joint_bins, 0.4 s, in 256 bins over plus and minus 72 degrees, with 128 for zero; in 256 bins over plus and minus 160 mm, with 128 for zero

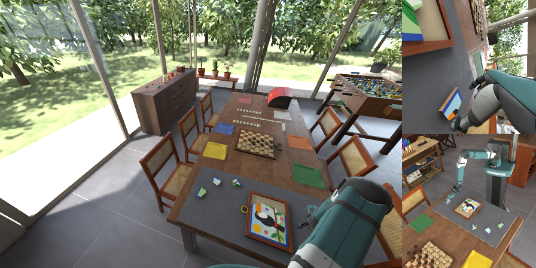R joints 45 65 103 -36 -47, 466 -423 823, -8 -54 -84, 99 -16 1, 55, tips 15 -1 124, 15 95 126, 6 43 74. Torso joints 749. Base. Camera 26 182 1715, 79 9 -61, 11 -99 0

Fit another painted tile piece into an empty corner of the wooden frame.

130 138 121 122 122 138 128 130 128 128 125 128 128 128 128 128 128 128 128
